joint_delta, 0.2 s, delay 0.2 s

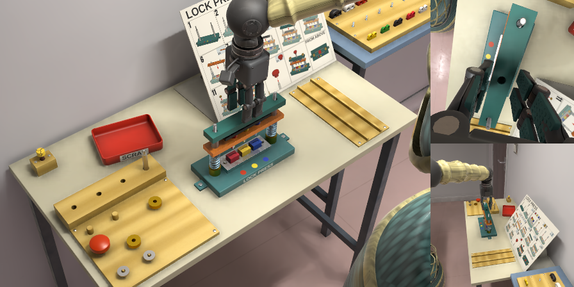R joints 123 42 56 111 109 72 -32, 693 -176 181, 0 0 -100, 100 0 0, 38. Torso joints 576. Base. Camera -97 509 1117, 56 -43 -71, -61 -79 0

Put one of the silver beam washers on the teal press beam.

R513442527506534501555500 B500500500
